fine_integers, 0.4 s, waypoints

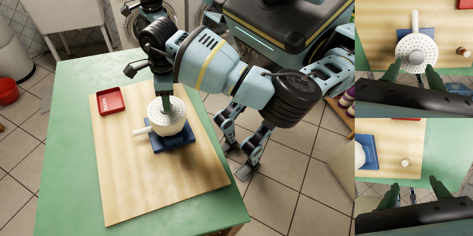R 429 -217 1054, 1 0 -100, 0 -100 0, 72. L 537 19 1030, -1 1 -100, -52 -85 -1, 58. Base. Camera 752 424 1536, -32 -52 -80, -83 56 -4
42888,-21665,105448,31392,-29,112,7200,53733,1939,102955,-30149,8500,124,5753,0,0,0

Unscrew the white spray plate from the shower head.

42909,-21687,105435,31394,-29,109,7200,53839,1129,99374,-30197,8350,112,5753,-9,-2,0
